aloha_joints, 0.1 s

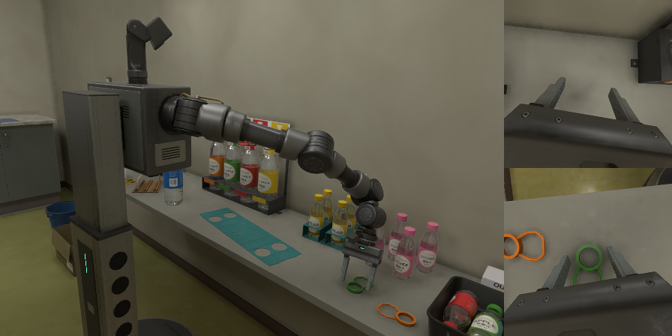R joints 73 57 -130 42 -66 26 75, 329 -715 27, -37 -4 -93, -10 99 0, 69. L joints 86 62 -123 87 -22 -7 -79, 595 487 90, 52 -12 -85, -22 -98 0, 81. Torso joints 778. Base. Camera -578 -1040 629, 74 62 -27, 65 -76 4
[1.497, 1.078, -2.148, 1.514, -0.380, -0.118, -1.377, 0.73, 1.276, 0.999, -2.268, 0.738, -1.146, 0.447, 1.302, 0.63, 0.778, 0.000, 0.000, 0.000]

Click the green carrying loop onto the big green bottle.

[1.498, 1.079, -2.148, 1.514, -0.380, -0.117, -1.377, 0.73, 1.224, 0.990, -2.197, 0.694, -1.163, 0.425, 1.269, 0.63, 0.778, 0.000, 0.000, 0.000]
